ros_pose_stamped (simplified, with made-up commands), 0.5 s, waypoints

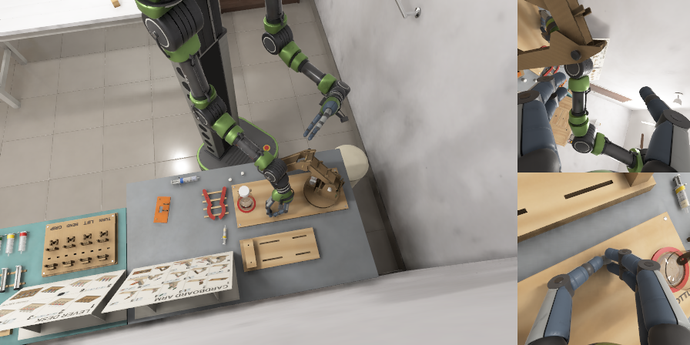R 517 -344 833, 2 -56 -83, -90 -37 23, 3, tips 0 -9 145, 12 10 147, -12 11 147. L 493 -68 1132, 0 -99 -14, 25 -14 96, 106, tips 0 62 146, 12 -61 147, -12 -61 147. Base. Camera 657 -621 2096, -22 29 -93, 81 58 -1
right_pose: {position: {x: 0.5165, y: -0.3436, z: 0.8335}, orientation: {x: 0.812, y: -0.505, z: 0.161, w: 0.242}}
right_gripper: {position: 0.0031}
right_thumb: {thumb_x: 0.0000, thumb_y: -0.0094, thumb_z: 0.1449}
right_index: {index_x: 0.0115, index_y: 0.0102, index_z: 0.1467}
right_middle: {middle_x: -0.0115, middle_y: 0.0113, middle_z: 0.1470}
left_pose: {position: {x: 0.4934, y: -0.0680, z: 1.1321}, orientation: {x: 0.749, y: 0.096, z: -0.084, w: 0.650}}
left_gripper: {position: 0.1058}
left_thumb: {thumb_x: 0.0000, thumb_y: 0.0620, thumb_z: 0.1457}
left_index: {index_x: 0.0115, index_y: -0.0609, index_z: 0.1468}
left_middle: {middle_x: -0.0115, middle_y: -0.0609, middle_z: 0.1468}
base: {forward: 0.0000, left: 0.0000, turn_left: 0.000}

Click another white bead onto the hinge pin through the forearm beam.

right_pose: {position: {x: 0.5166, y: -0.3437, z: 0.8313}, orientation: {x: 0.813, y: -0.505, z: 0.161, w: 0.243}}
right_gripper: {position: 0.0051}
right_thumb: {thumb_x: 0.0000, thumb_y: -0.0115, thumb_z: 0.1450}
right_index: {index_x: 0.0115, index_y: 0.0123, index_z: 0.1467}
right_middle: {middle_x: -0.0115, middle_y: 0.0134, middle_z: 0.1470}
left_pose: {position: {x: 0.4935, y: -0.0683, z: 1.1319}, orientation: {x: 0.748, y: 0.097, z: -0.084, w: 0.651}}
left_gripper: {position: 0.1062}
left_thumb: {thumb_x: 0.0000, thumb_y: 0.0622, thumb_z: 0.1457}
left_index: {index_x: 0.0115, index_y: -0.0612, index_z: 0.1468}
left_middle: {middle_x: -0.0115, middle_y: -0.0612, middle_z: 0.1467}
base: {forward: 0.0001, left: 0.0001, turn_left: 0.000}
